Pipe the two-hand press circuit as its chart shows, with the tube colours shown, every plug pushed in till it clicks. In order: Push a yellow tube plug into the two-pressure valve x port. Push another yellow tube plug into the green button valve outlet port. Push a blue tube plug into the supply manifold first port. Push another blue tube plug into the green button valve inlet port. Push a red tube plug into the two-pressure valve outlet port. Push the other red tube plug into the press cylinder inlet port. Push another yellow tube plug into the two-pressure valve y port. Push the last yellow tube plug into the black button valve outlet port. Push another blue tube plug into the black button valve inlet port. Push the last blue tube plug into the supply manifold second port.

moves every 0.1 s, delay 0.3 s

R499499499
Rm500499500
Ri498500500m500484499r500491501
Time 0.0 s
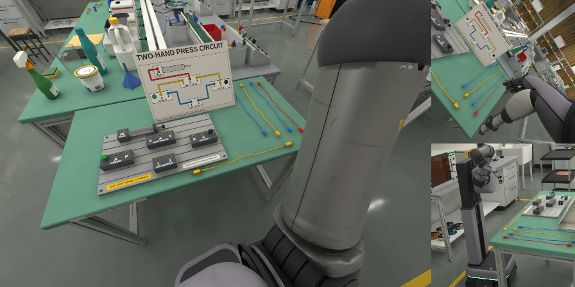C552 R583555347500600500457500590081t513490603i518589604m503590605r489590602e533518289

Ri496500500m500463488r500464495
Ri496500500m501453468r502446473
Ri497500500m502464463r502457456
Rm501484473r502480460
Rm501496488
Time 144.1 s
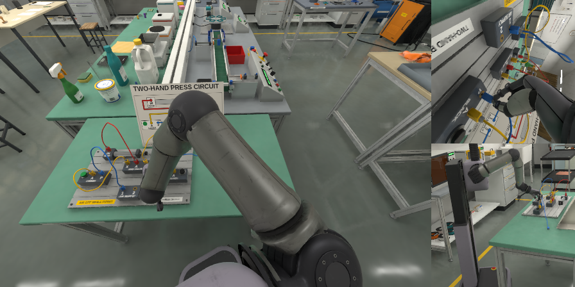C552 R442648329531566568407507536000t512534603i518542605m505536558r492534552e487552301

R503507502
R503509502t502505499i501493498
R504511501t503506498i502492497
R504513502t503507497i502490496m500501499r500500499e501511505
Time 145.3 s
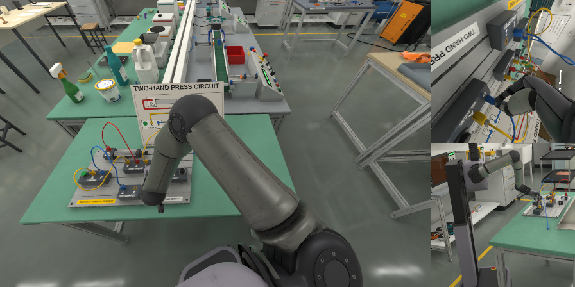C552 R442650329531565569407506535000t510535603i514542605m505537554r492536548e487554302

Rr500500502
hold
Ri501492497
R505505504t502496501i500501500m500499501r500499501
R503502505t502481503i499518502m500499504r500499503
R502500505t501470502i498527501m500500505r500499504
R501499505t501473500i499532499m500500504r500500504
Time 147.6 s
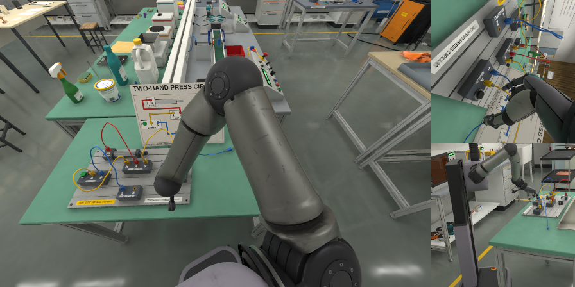C552 R465640326539578548414513549042t512502605i513577605m505537562r492534555e510539306

R555507539501519504500e543508510
R555507539502519504500
R551507538504519504500
R547507535505518504500
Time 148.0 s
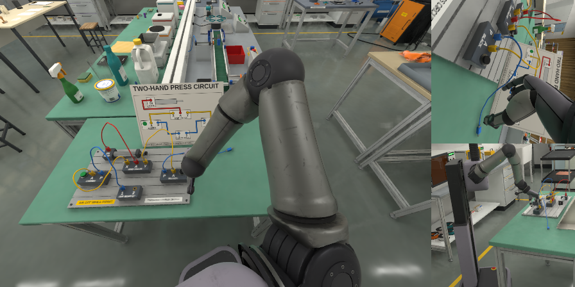C552 R485643338545582535426512566042t512502605i513577605m505537562r492534555e526540310

R541507531505517503500e524511504
R535506526505515503500e520512504
R526507519504512502500e512511504
R517509512504509501500e505512505
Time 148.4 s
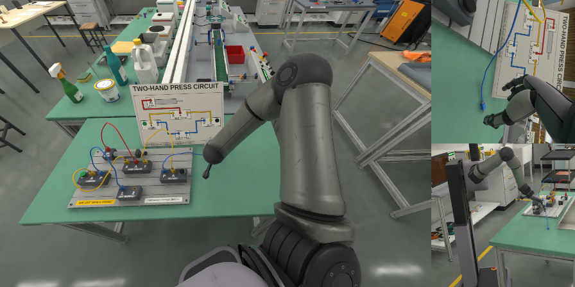C552 R503645351548583528442506581042t512502605i513577605m505537562r492534555e536543311

R509507506e501509504
Re500504502
R501501500
R500500499
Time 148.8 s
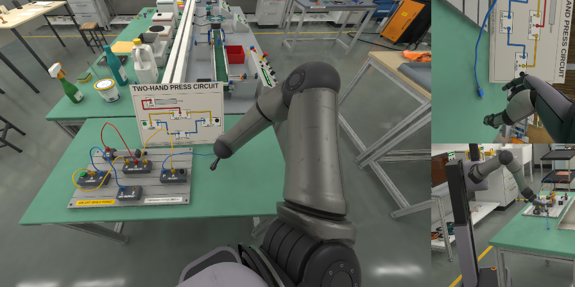C552 R512648357549583525454500589042t512502605i513577605m505537562r492534555e539547313

hold
hold
R499511508500502500500t500503500i500495500
R498524517500503499500
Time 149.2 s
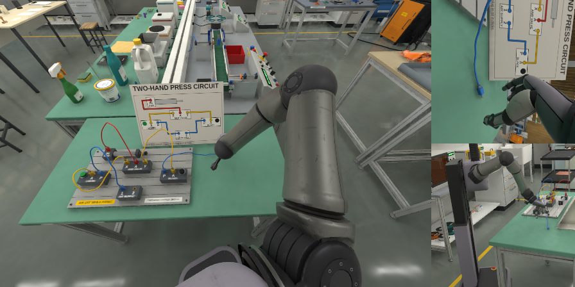C552 R513649358550583525455500589042t512502605i513577605m505537562r492534555e539547313

R498535522500504499500t500503500i500495500
R498538521500503500500t500503500i500495500
R498534514t500503500i500495500e490532510
R499527508t500503500i500495500e494527507
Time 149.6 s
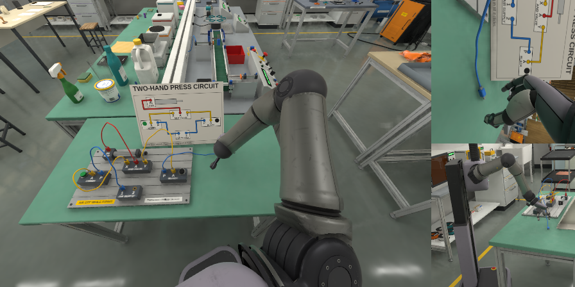C552 R512655362551583524458500591037t512505605i513572605m505537562r492534555e535553316

R500517503t500503500i500495500
R500510500t500503500i500495500
R499504499500500500500t500504500i500495500
R499501499t500504500i500495500
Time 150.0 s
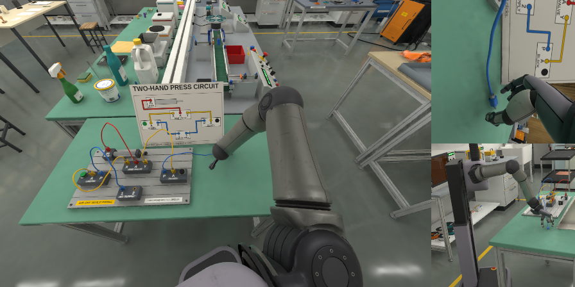C552 R512666366551583523459500591031t512508605i513566605m505537562r492534555e532563319

Rt500504500i500495500
Rt500504500i500495500
Rt500505500i500495500
Rt500505500i500495500
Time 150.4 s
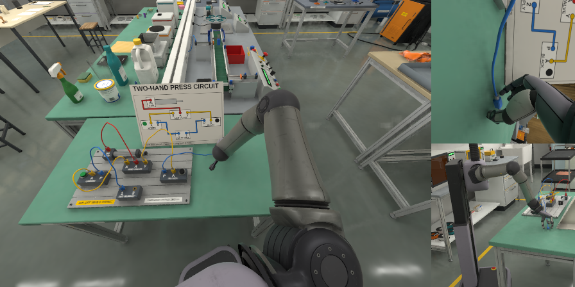C552 R512667366551583523459500591024t512512605i513560605m505537562r492534555e532564319

Rt500505500i500495500
Rt500505500i500494500
Rt500505500i500494500
Rt500506500i501494500
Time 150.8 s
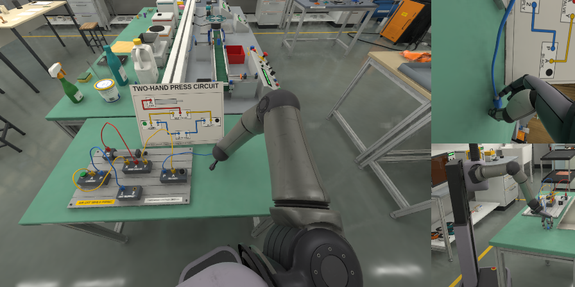C552 R512667366551583523459500591016t512517605i513555606m505537562r492534555e532564319

Rt500506500i501493500
Rt500506500i501493500
Rt500504500i501494499
R500499499t501508498i502491497m500500499
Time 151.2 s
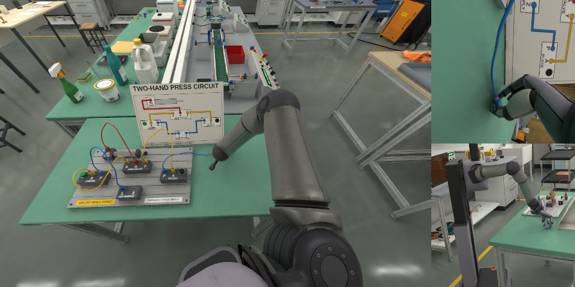C552 R512667366551583523459500591007t512524605i513549606m505537562r492534555e532564319

R499493497499500502500t502516495i503484493m500500497r500500497
R496486494496500504500t502515495i502489495
R492479488492500509500t502516495m500500497
R489476482489501513500m500500497r500500498
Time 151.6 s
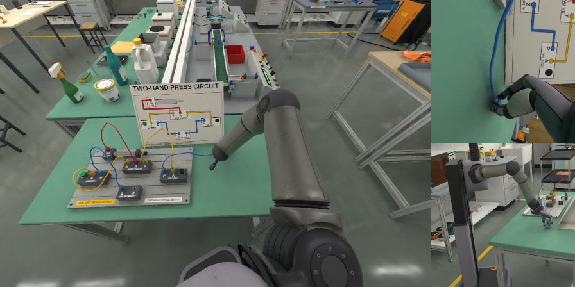C552 R512667366551583522459500591005t512523605i515544606m505537561r492534555e532563319

R485477476486501516500t502513496i501488495r500500498
R482479472484501517500
R479481468483502516500t503515495i503484493m500500497r500500498e521480489
R476482465483502516500t503513496i503485494r500500498
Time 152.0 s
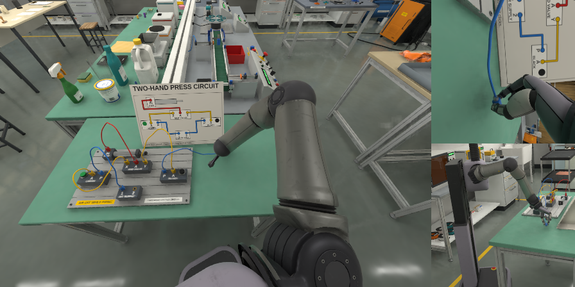C552 R509660361539591512459505591004t512526604i514547606m505537557r492534551e539555316

R472484460483503515500t503516495i501483492r500500498
R468485456483504515500t504518493i496481490m500500498r500501498
R463486453484504515500t505517494i501482492m500501498
R460488451486505515500t504515495i503485494
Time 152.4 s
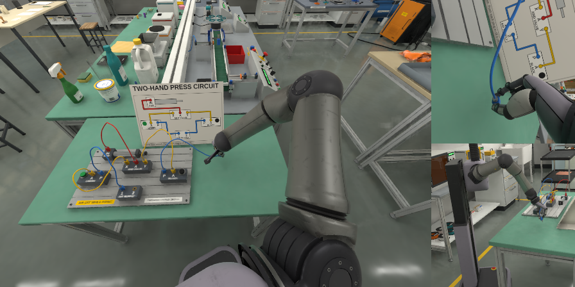C552 R500654348520598492459516590003t511526604i516547606m505537555r492534549e545549313

R458490451488505514500t503512496i502488495r500501499e503505502
R456491452490505515500
R453492454492505516500t501515495i501484493
R450492457494506518500t501518494i503482492
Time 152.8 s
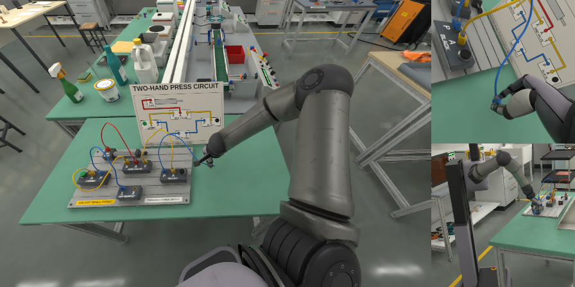C552 R486650332502597475461524589004t514526604i515547606m505538553r492535548e545547312

R448493461495505520500t501520493i504480491
R448494466496505522500t502523491i505478489
R449496473497504523500t502525490i505475487
R450496479497504524500t502526489i505474486e495548510
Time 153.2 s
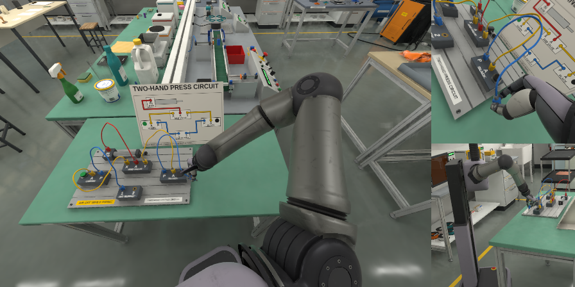C552 R469647317481593468462524589004t514526604i514547605m505538553r492536547e544554315

R451497485497503524500
R452498490497503524500
R452499496498503524500
R452499500498502524500
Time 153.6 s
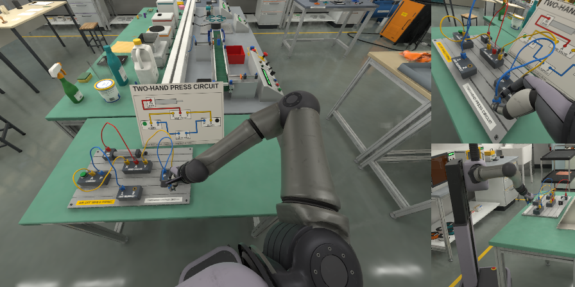C552 R451646308456583465460516590003t514526604i514547605m505538553r492536547e542568319

R452500505498501523500
R452501510498501522500t502526489i505473486
R456503514499501517500
R461504515501501512500
